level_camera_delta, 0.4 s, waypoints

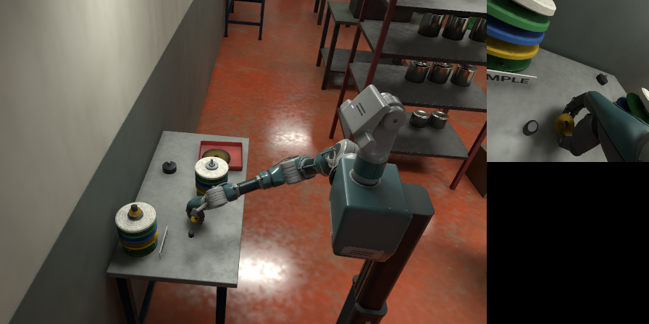R -125 1208 1091, 0 100 1, -74 -1 67, 33, tips 15 22 124, 24 71 126, 6 70 125, -10 40 61, -21 40 55. Base. Camera 1246, 4 63 78, 100 -6 0

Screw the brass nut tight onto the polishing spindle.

R503430512500472500485t503524493i498486497m500488496r500501496l500501497 B500500500
